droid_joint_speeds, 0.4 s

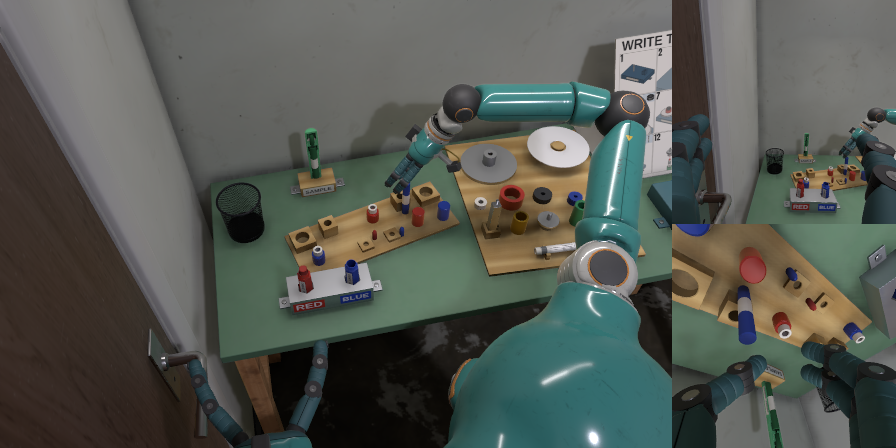R joints 128 99 -89 113 109 -63 -61, 527 -277 141, 39 31 -87, -25 94 22, 30, tips 0 -24 146, 12 23 146, -12 23 147. L joints -15 75 99 134 -55 41 -86, 317 295 428, 77 -63 11, -63 -78 -3, 126, tips 0 75 145, 12 -74 147, -12 -74 147. Torso joints 401. Base. Camera 11 456 1068, 45 -46 -77, -76 -65 -6

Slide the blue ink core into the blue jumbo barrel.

[-0.05, 0.12, 0.02, -0.06, 0.06, -0.05, -0.17, 0.76, 0.000, 0.000, 0.000, 0.000, 0.000, 0.000, 0.000, 0.000, 0.000, 0.00, 0.00, 0.00, 0.00, 0.00, 0.00, 0.00, 0.00, 0.000, 0.000, 0.000, 0.000, 0.000, 0.000, 0.000, 0.000, 0.000, 0.000, 0.000, 0.000, 0.000]
